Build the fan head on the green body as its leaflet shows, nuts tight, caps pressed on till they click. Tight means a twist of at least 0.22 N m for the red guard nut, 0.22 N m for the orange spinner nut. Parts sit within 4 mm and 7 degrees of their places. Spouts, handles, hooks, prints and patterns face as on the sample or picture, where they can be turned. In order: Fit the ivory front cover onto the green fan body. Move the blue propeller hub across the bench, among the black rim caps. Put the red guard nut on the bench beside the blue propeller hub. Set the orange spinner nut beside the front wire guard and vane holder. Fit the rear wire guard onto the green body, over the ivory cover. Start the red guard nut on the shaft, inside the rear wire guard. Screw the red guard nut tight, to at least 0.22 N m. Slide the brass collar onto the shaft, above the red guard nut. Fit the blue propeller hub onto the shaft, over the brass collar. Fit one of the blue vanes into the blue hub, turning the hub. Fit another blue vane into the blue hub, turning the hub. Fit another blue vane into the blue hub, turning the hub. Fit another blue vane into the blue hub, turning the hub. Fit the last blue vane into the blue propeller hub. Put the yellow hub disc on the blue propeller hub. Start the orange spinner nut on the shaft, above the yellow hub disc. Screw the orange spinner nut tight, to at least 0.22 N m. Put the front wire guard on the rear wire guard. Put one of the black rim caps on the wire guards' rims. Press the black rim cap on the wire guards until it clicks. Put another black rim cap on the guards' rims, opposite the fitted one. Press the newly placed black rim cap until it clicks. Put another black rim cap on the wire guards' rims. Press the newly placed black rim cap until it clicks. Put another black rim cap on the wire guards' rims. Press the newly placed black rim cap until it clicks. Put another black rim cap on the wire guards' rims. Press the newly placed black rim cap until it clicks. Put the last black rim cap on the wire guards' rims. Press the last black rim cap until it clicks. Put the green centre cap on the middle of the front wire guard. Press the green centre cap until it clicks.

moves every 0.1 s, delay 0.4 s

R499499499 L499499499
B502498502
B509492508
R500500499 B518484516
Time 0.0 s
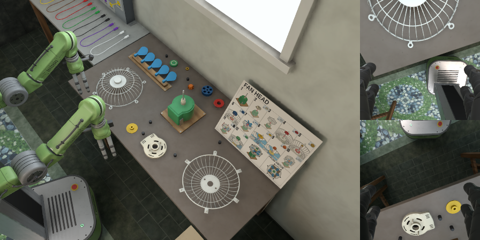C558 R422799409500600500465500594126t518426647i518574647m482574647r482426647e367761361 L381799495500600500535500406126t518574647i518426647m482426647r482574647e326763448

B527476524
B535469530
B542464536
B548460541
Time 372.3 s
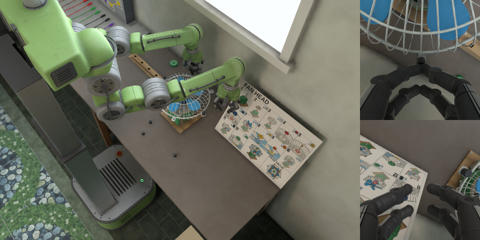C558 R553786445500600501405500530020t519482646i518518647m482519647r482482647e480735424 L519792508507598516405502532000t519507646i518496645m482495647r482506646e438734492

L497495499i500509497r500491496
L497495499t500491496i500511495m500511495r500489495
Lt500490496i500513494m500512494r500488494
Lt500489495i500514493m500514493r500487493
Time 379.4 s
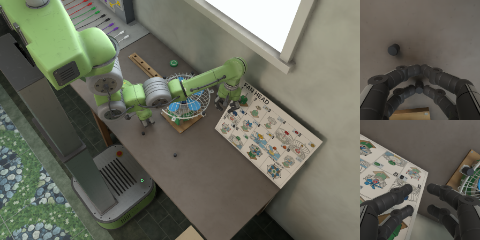C558 R553786446500600501405500530020t519482646i518518647m482519647r482482647e480735424 L460832455508600505448500586000t519506644i518495643m482487646r482512646e384759483

L494438508500516501500t500491496i500513494m500519492r500481491
L511441515500517501500t500490496i500514494m500520491r500480491
L525448519500515501500t500496498i500506497m500516493r500485493
L531461518500511501500t500503501i500496501m500505498r500495498
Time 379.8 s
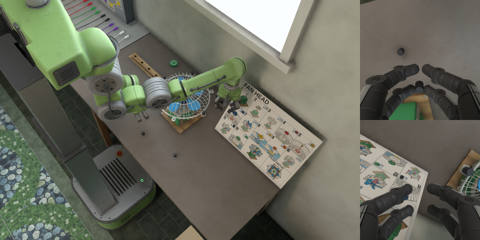C558 R553786446500600501405500530020t519482646i518518647m482519647r482482647e480735424 L454812454510599504458501591002t519509645i518492644m482486646r482513647e378753486

L529474514500507500500t500504502i500495502m500504499r500496499
L519490508t500503501
L508501504t500497498i500504498m500512495r500489495
Lt500491496i500513494m500519492r500481492
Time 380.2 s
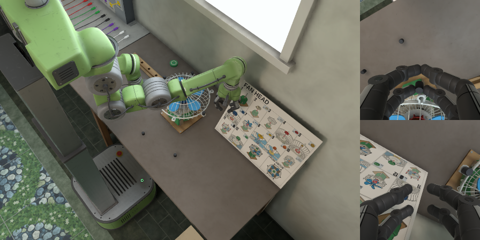C558 R553786446500600501405500530020t519482646i518518647m482519647r482482647e480735424 L462791461509600501477501597000t519508644i518494643m482486646r482512646e385746484

L498501500t500491496i500513494m500520491r500480491
Lt500496498i500506497m500515493r500485493
Lt500503501i500496502m500505498r500495498
L499500500t500504502i500494503m500504499r500496499
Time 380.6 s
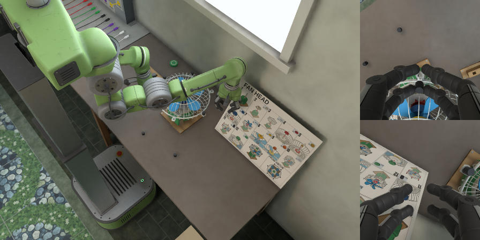C558 R553786446500600501405500530020t519482646i518518647m482519647r482482647e480735424 L468789463509600501480501598000t519507643i518495643m482486646r482512646e389745483

L499502500i500495502
L499504500500500501500t500497499i500504498m500512496r500489496
L498505501t500491496i500513494m500519492r500481492
L498505501499500501500t500491495i500514493m500520491r500480490
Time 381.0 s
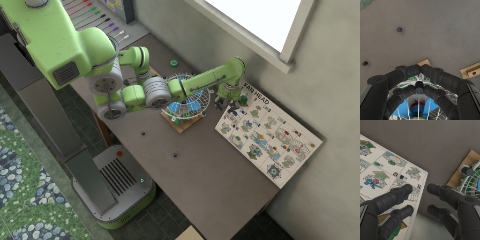C558 R553786446500600501405500530020t519482646i518518647m482519647r482482647e480735424 L468789463510600501480501598001t519509644i518492644m482486646r482513646e389746483

L498506501t500496498i500506497m500515493r500484493
L499506500t500503502i500496502m500505498r500495498
L499505500t500504502i500494503m500504499r500496499
L499505500i500496501m500505498
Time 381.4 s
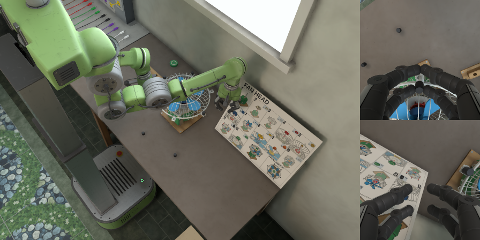C558 R553786446500600501405500530020t519482646i518518647m482519647r482482647e480735424 L468791463508600500480501598000t519507644i518495643m482487646r482512646e390746483

L499505500t500497498i500504497m500512495r500489495
L499505500t500491495i500513493m500519491r500481491
Lt500491496i500513494m500520491r500480491
Lt500496499i500506498m500515494r500485494
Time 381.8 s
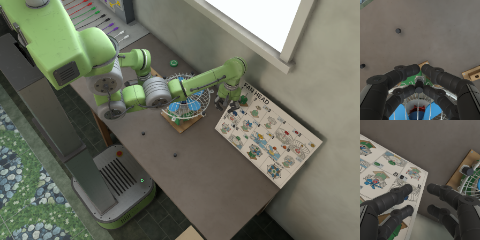C558 R553786446500600501405500530020t519482646i518518647m482519647r482482647e480735424 L468794463508600500480502598004t519510645i518491645m482486647r482513647e390747483

L498500500t500503502i500496503m500505499r500495499
Lt500504502i500494503m500504499r500496499
Li500496502
Lt500496498i500505497m500512495r500488495
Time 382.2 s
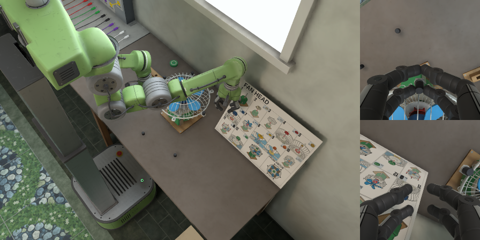C558 R553786446500600501405500530020t519482646i518518647m482519647r482482647e480735424 L468795463508600500480502598000t519507644i518495642m482487646r482512646e390748483

Lt500496498i500505497m500511496r500489495
Lt500502500i500498500m500504498r500496498
Lt500509502i500490503m500497500r500504500
Lt500511502i500488503m500495500r500507500
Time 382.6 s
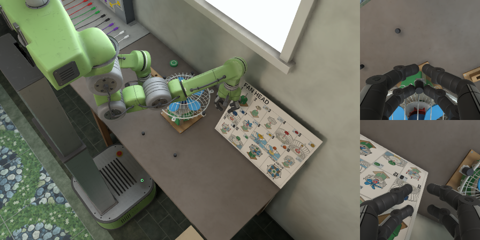C558 R553786446500600501405500530020t519482646i518518647m482519647r482482647e480735424 L468795463508600500480502598002t519509645i518492644m482486646r482513646e389748483

Lm500495501r500507501
Li500495501r500504501
L499497500m500499500
L499492500
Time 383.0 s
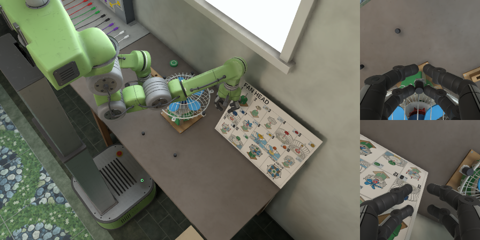C558 R553786446500600501405500530020t519482646i518518647m482519647r482482647e480735424 L468795463508600500480502598014t519516646i518486646m482484646r482516646e389748483

L499488500
L498485500500499500500
L497487500499492500500
L496491501498482500500e500496500
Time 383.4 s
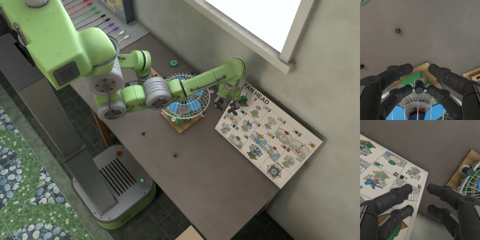C558 R553786446500600501405500530020t519482646i518518647m482519647r482482647e480735424 L468794463508600500480502598022t519519646i518481646m482481646r482520647e390747483

L495495502498471501500e499500500
L495496502497461501500e500502500
L495496502497454501500e500501500
L496496502496450501500e500499500
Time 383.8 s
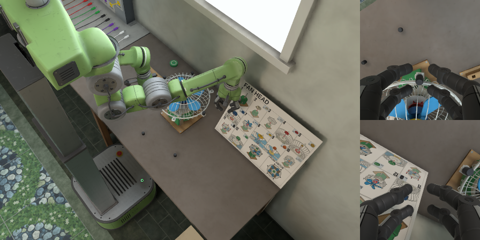C558 R553786446500600501405500530020t519482646i518518647m482519647r482482647e480735424 L467789463508600500468503595022t519519646i518481646m482481646r482520647e390745483

L497496502497449501500e501498500
L498497502497449501500e502499500
L498498502497450501500e503499500
L499498502497449501500e504499500
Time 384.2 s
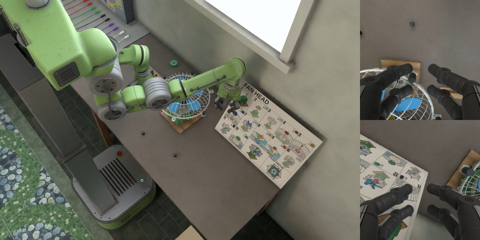C558 R553786446500600501405500530020t519482646i518518647m482519647r482482647e480735424 L466788464507600500420505559022t519519646i518481646m482481646r482520647e389745483

L500498501497449502500e505498499
L501500500498449502500e506499499
L501501500499449501500e505499499
L501501500499449501500e505499499
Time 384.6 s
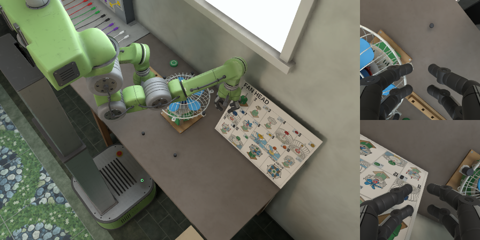C558 R553786446500600501405500530020t519482646i518518647m482519647r482482647e480735424 L466787465505600500401505491022t519519646i518481646m482481646r482520647e390745483

L501502499499450501500e505499499
L501503499499450501500
L501503498499456501500e504496499
L501503498499464501500
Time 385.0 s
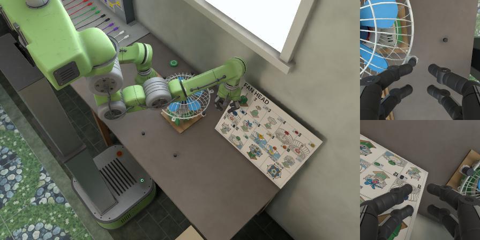C558 R553786446500600501405500530020t519482646i518518647m482519647r482482647e480735424 L467787465502600500431502427022t519519646i518481646m482481646r482520647e392744483

L500504498500476500500
L499507500500487500500
L498507500
L498503500500499500500
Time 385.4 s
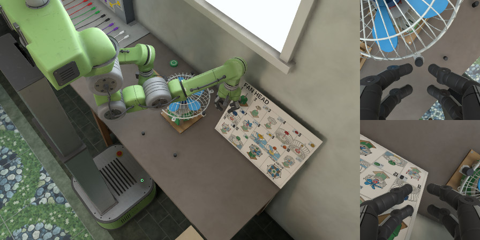C558 R553786446500600501405500530020t519482646i518518647m482519647r482482647e480735424 L468789464500600500487500401022t519519646i518481646m482481646r482520647e394742482

hold
hold
L499500500
Lt500496500i500505500m500504500r500494499
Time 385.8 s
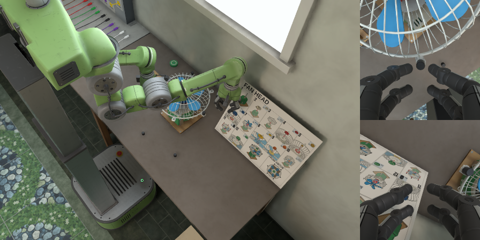C558 R553786446500600501405500530020t519482646i518518647m482519647r482482647e480735424 L468791464500600500499500400022t519519646i518481646m482481646r482520647e394743482

hold
Lt500496500i500505500m500504500r500494500
Lt500496500i500505500m500504500r500495500
Lt500496500i500505500m500504500r500496500
Lt500496500i500505500m500505500r500495500
Lt500496500i500505500m500505500r500495500
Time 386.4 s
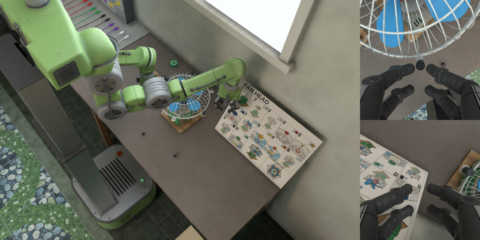C558 R553786446500600501405500530020t519482646i518518647m482519647r482482647e480735424 L468791464500600500498500400014t519515646i518486646m482485646r482514646e394743482

Lt500496500i500505500m500505500r500495500
Lt500496500i500505500m500505500r500495500
Lt500496500m500505500
L498501500t500498499i500504498m500503498r500496498
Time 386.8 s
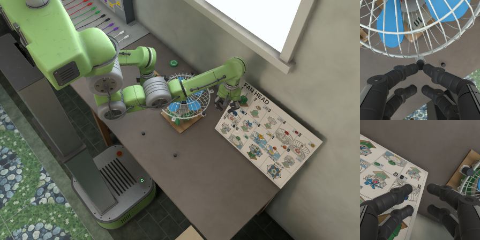C558 R553786446500600501405500530020t519482646i518518647m482519647r482482647e480735424 L468791464500600500498500400003t519510646i518491647m482490646r482509647e394743482

L498502500t500496498i500507497m500506497r500493497
L497505500i500507497m500506497r500493497
L496508501
L494511502
L493513502
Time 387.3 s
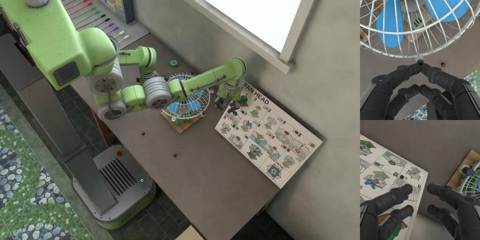C558 R553786446500600501405500530020t519482646i518518647m482519647r482482647e480735424 L468791464500600500498500400000t519507647i518494647m482493647r482506647e394743482

L493514502t500492497i500509497m500511496r500489495
L493516502t499493497i500508497m500510496r500490496
L492519502t499493498i500508498
hold
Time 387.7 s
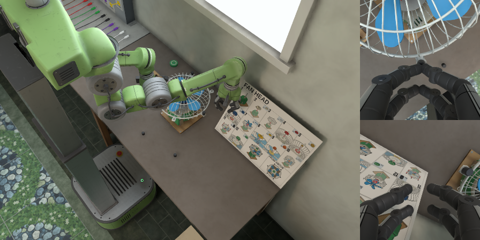C558 R553786446500600501405500530020t519482646i518518647m482519647r482482647e480735424 L467793464501600500498500400000t519508646i518496645m482493646r482505647e392744483

L494516503
L496511503
L498507501
L500502500t500492497i500508498m500511495r500489495
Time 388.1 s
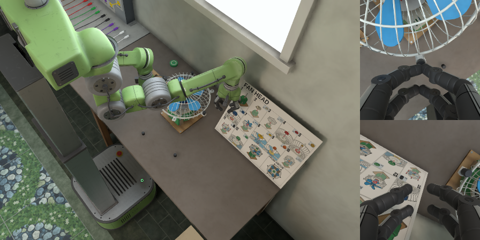C558 R553786446500600501405500530020t519482646i518518647m482519647r482482647e480735424 L467793464504600499498499400000t519507646i518497644m482493647r482505647e391745483

L501498499i500507498m500510496r500490495
L501495499i500509497m500511495r500489495
L500494499t500491496i500510496m500512495r500488494
L499496500t500490496i500512495m500514494r500487494
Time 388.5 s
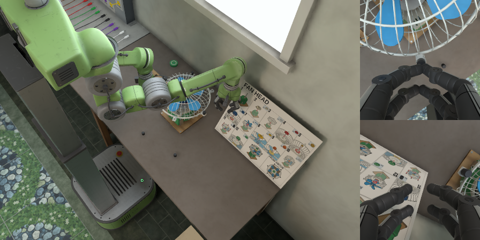C558 R553786446500600501405500530020t519482646i518518647m482519647r482482647e480735424 L467793464502600500498500400000t519508647i518497645m482493647r482505647e392744483

Lt500489495i500513494m500514493r500486493
hold
hold
R496499490500501500500 Lt500491496i500510495m500511494r500488494
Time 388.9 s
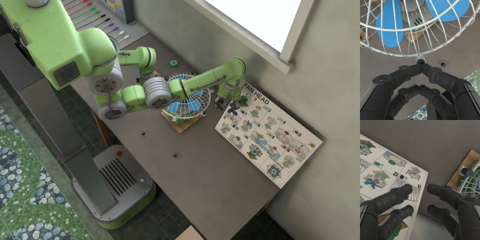C558 R554786446500600501405500530020t519482646i518518647m482519647r482482647e480735424 L468791464500600500498500400000t519508647i518497646m482494647r482505647e394742482

R494498477500502500500 Lt500500498i500499498m500501497r500499497
R491496460500504500500 Lt500510500i500487501m500490500r500512500
R489494447500506500500 L498498499t500513500i500482501m500485501r500517501
R486493439499507500500e486503480 L498493499i500485501m500488501r500514501
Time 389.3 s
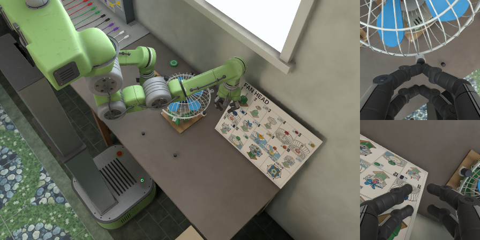C558 R553786446500600501405500530020t519482646i518518647m482519647r482482647e479735424 L468791464500600500498500400000t519508647i518497646m482494646r482505647e394742482

R485492437499508500500e487508481 L497488498500502499500e502501499
R484492437499508500500 L497487494500510499500e502502498
R483492436499509501500 L497489488501519499500e502502496
R483490436499509501500 L498491480502529498500
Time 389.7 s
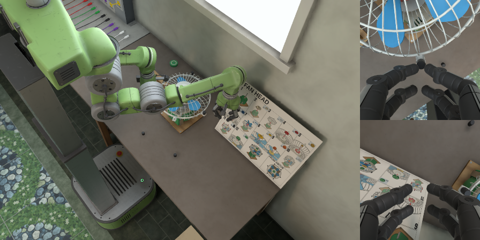C558 R550785428500600501407500537020t519482646i518518647m482519647r482482647e473736416 L468790464500600500498500400019t519519647i518484646m482483646r482517647e394742482

R481491437499509501500 L499495473503538498500
R480490437499509500500 L502498469504543498500
R479489438499510500500 L506501469504545498500
R478488439499510500500e498497490 L509505469504545498500e514513486
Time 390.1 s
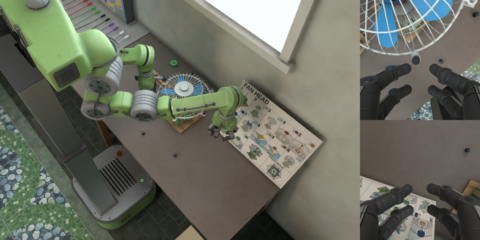C558 R544781402500600501412500547020t519482646i518518647m482519647r482482647e468736409 L467786460502600501480501402027t519521647i518479646m482480646r482521646e395742481

R477487439499510500500e499497490 L511507470504544499500e516514484
R475487440500510501500 L513510470505543499500
R474487440500510501500 L515512470505543499500
R473486441499510500500 L517515470505543499500
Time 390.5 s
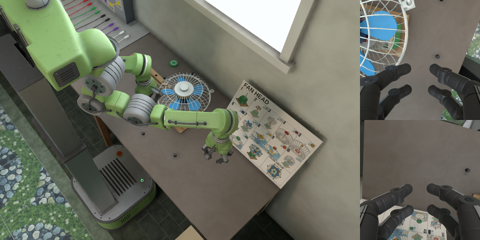C558 R535777376500600501419500559020t519482646i518518647m482519647r482482647e465734402 L469785448506600504427507432027t519521647i518479646m482479646r482521646e399746476

R471486442499510500500 L519517471505542500500
R469485444499510500500 L520519473506541500500
R469485445499509501500 L522520474506540500500
R469485448499509501500 L524523475506539500500
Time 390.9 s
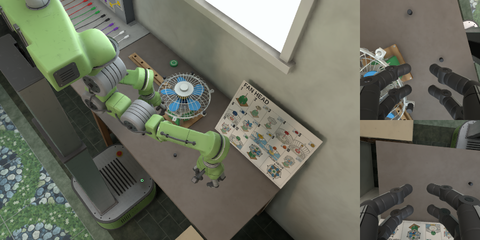C558 R526772352500600501428500570020t519482646i518518647m482519647r482482647e465731393 L475790435510599507401511487027t519521647i518479646m482479646r482521646e406750468

R470486453499508500500 L526525475506538501500
R476489465499506500500 L527526477505535501500
R483493477499504500500 L526525481504530501500
R491496489 L520521487503522500500
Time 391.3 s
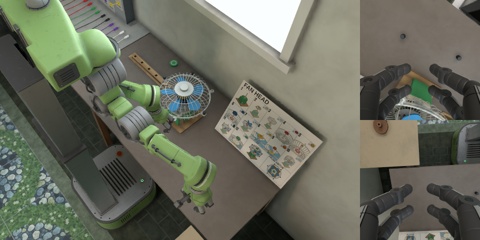C558 R513767328500600500438500579020t519482646i518518647m482519647r482482647e465725383 L485798424513599509411508544027t519521647i518479646m482479646r482521646e415751460

L514515492502515499500
L506508497
L501503500500502500500
hold
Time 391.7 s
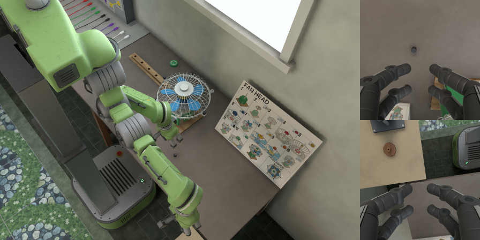C558 R505763314500600500445500584020t519482646i518518647m482519647r482482647e464723377 L495809414515598510440501580027t519521647i518479646m482479646r482521646e424747453

Re503508496 L499499501e502497499
hold
R499499500
hold
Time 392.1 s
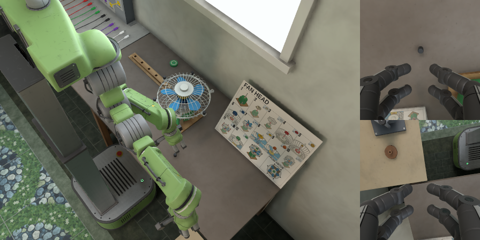C558 R505763314500600500445500584020t519482646i518518647m482519647r482482647e464723377 L498812413516598510448500585027t519521647i518479646m482479646r482521646e425746451

hold
L499499501
hold
R499499502 L499499501
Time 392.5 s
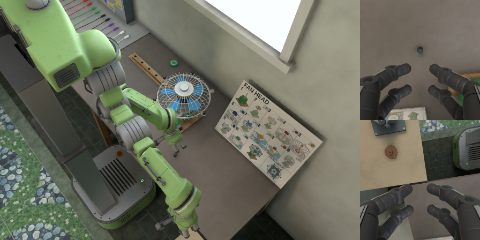C558 R505763314500600500445500584020t519482646i518518647m482519647r482482647e464725376 L498812413516598510448500585027t519521647i518479646m482479646r482521646e425746452

hold
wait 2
R498501501 L499502501
R498508501 L499508501e501510500
R498517500 L499516501e500519500
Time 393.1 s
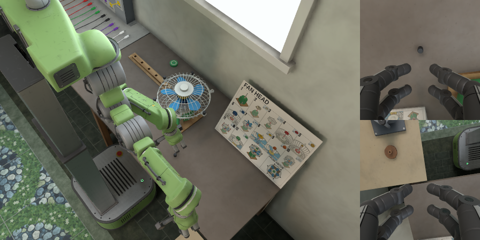C558 R505763315500600500445500584020t519482646i518518647m482519647r482482647e464725376 L498812413516598510448500585027t519521647i518479646m482479646r482521646e425746452

R499523500e501523498 L499523501e500524500
R500521500e502522498 L500521500e501522499
R499517501e502518498 L499517500e501516499
R499508501e501510498 L499509501e500508499
hold
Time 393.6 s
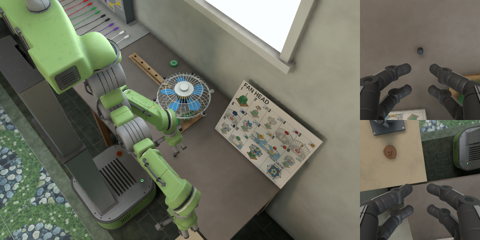C558 R504768315500600500445500584020t519482646i518518647m482519647r482482647e464731376 L498817413516598510448500585027t519521647i518479646m482479646r482521646e425753452

L498500501
hold
hold
R499500501 L500509501
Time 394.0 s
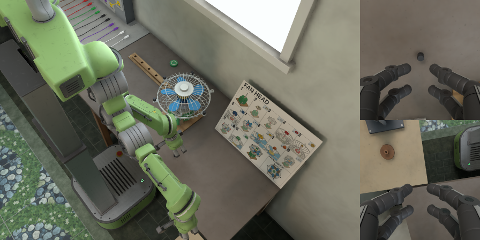C558 R505774314500600500445500584020t519482646i518518647m482519647r482482647e464735376 L499823413516598510448500585027t519521647i518479646m482479646r482521646e425757452

L501519501500500499500
L502525503
L502524503
L502520503
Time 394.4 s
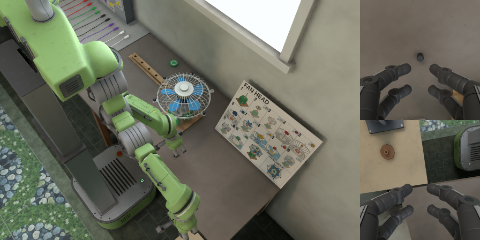C558 R504774315500600500445500584020t519482646i518518647m482519647r482482647e464735376 L498823413516598510448500585027t519521647i518479646m482479646r482521646e425757452

L501514502
L500507501
hold
hold
